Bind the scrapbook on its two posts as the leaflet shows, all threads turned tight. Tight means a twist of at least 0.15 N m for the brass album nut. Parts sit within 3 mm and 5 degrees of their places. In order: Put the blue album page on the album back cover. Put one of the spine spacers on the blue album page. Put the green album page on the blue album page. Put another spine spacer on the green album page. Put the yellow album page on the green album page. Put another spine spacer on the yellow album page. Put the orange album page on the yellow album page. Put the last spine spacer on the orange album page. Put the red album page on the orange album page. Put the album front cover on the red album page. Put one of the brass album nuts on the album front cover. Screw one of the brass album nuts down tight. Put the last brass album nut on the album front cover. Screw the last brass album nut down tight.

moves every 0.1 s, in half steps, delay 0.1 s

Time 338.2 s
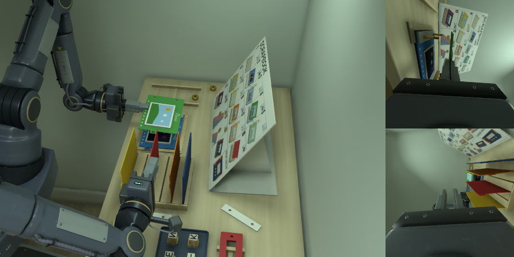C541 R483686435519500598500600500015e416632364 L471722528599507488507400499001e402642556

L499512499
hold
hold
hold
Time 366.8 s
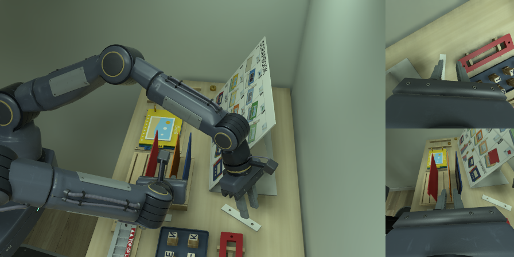C541 R491706441510556582599498489015e420632375 L542723428526594479437500422032e461649480

L502546530
L500522517
L499508507
hold
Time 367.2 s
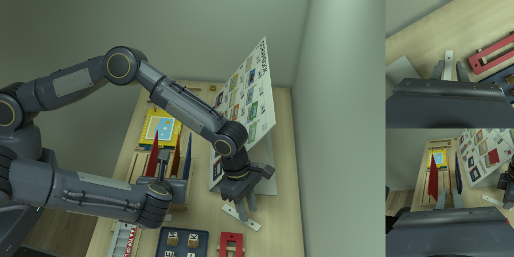C541 R491706441510556582599499489015e420633375 L543731434527594478437500422032e463652484

hold
L499508501
L501518501
L501524501
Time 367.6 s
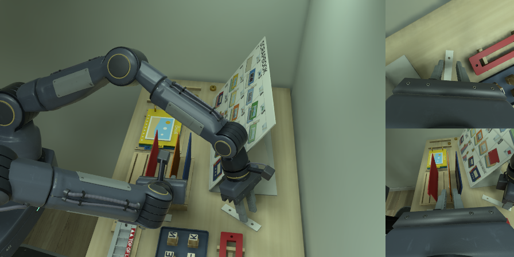C541 R491706441510556582599499489015e420633375 L543733434527594478437500422032e463652484

L500520500
L499520499
L499518499
L499510499
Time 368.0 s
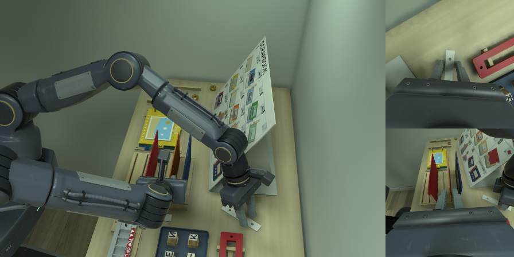C541 R491706441510556582599499489015e420633375 L543738434526594478437500422032e464655484

hold
hold
L499498499500498500468
hold
hold
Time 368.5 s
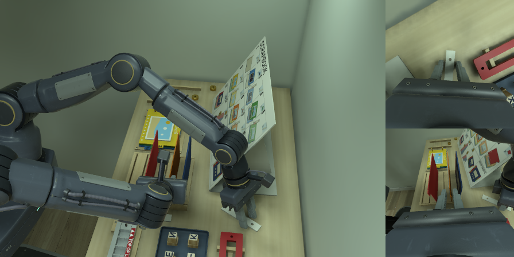C541 R491706441510556582599499489015e420633375 L544739434527594479438500422032e464656483

hold
L497498500
hold
L497490500
L497476500
